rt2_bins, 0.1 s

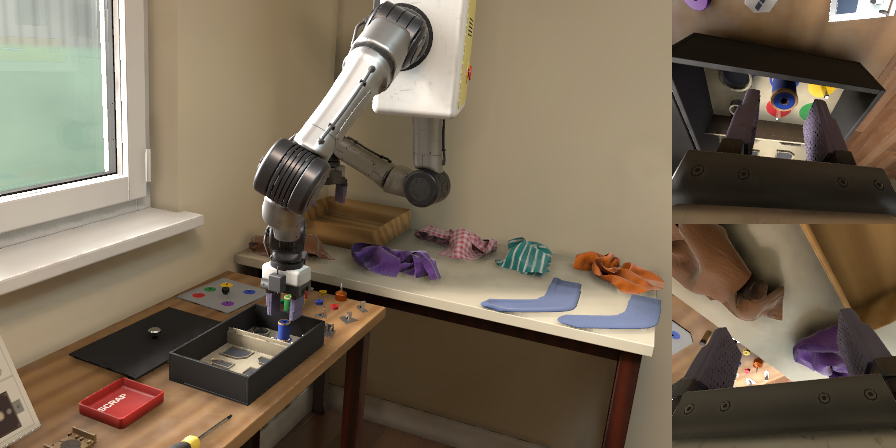R 291 -312 197, 0 1 -100, -62 -78 -1, 94. L 229 247 74, 0 0 -100, -97 22 0, 44. Base. Camera -171 1535 638, 22 -94 -26, -97 -24 6

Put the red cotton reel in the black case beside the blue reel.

0 128 128 128 128 128 128 0 129 117 132 127 128 128 108 128 128 128
